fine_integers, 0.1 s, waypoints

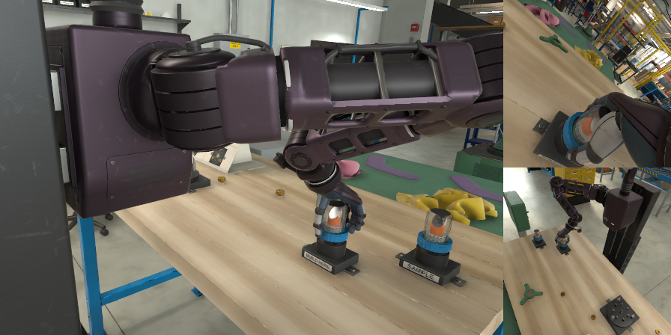R 402 -128 70, 1 0 -100, 98 -19 1, 55, tips 14 4 104, 18 72 106, 4 72 105, -11 66 102, -23 68 91. Base. Camera -154 -488 380, 65 70 -29, 74 -67 4
40162,-12846,7045,24232,19968,154,5516,1394,426,10427,1834,7203,10555,351,7202,10514,-1055,6563,10171,-2335,6798,9137,0,0,0

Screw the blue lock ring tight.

40057,-12965,6998,24299,19935,50,6268,1435,24,10426,1828,7857,10555,351,7861,10512,-1056,7431,10170,-2336,7362,9138,36,-15,-2
